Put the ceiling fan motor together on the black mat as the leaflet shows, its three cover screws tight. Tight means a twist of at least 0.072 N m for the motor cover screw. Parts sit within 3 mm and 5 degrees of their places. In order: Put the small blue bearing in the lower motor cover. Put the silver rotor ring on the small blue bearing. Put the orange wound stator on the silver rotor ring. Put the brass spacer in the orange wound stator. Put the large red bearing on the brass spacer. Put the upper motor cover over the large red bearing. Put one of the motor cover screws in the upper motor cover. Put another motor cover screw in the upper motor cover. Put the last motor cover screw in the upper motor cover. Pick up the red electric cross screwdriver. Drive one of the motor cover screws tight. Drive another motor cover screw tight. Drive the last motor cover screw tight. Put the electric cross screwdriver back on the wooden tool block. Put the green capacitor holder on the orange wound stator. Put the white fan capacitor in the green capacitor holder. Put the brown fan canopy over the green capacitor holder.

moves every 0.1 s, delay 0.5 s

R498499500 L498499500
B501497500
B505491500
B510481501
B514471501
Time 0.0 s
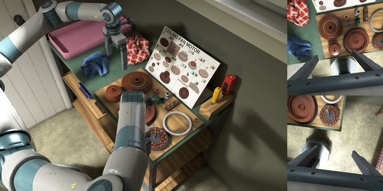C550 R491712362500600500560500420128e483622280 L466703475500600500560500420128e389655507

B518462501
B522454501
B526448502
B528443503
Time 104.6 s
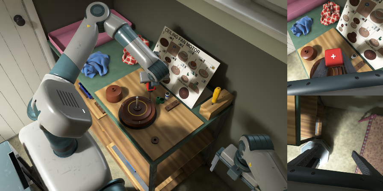C550 R574712325500600500562500422128e567622243 L507722460490582557598500517042e451638471

L439489490500480500500e473478499
L434495489500479500500e470488503
L435499489500479501500e471496507
L439503489500480501500e473501508
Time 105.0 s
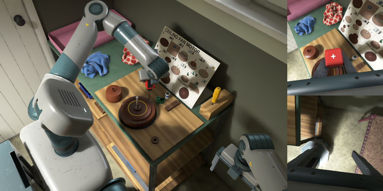C550 R574712325500600500562500422128e567622243 L504718459487582556597500522042e449636471

L453505491500483501500e481504507
L468507493500488501500e488505506
L483505496500493501500e496504503
L491503498e499503502
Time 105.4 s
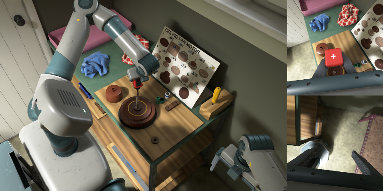C550 R574712325500600500562500422128e567622243 L486714456477582552591499542042e440629471

L496501499500498500500e500501501
hold
hold
hold
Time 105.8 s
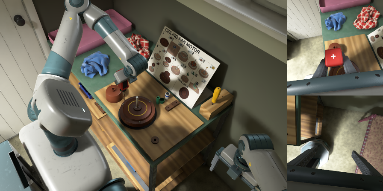C550 R573711325500600500562500422128e567622243 L470715454467582547581499559042e432629474

hold
hold
hold
L499499499
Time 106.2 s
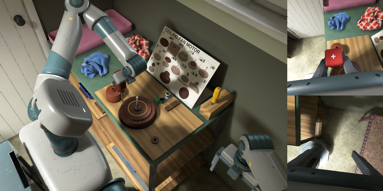C550 R574712325500600500562500422128e567622243 L468717453464582545579500562042e432630474

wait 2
L499502499
L499508499
L499512499
L499512499
L499509499
L499508499
L499508499
hold
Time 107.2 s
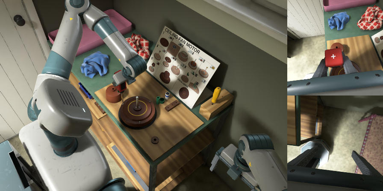C550 R574712325500600500562500422128e567622243 L468718453464582545579500562042e432630474

L499506501
hold
hold
hold
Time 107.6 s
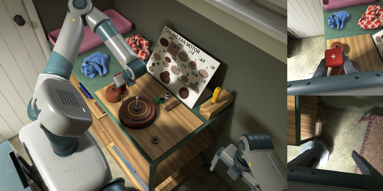C550 R574711325500600500562500422128e567622243 L468721453464581546579500562042e434632475

L498505500
hold
hold
hold
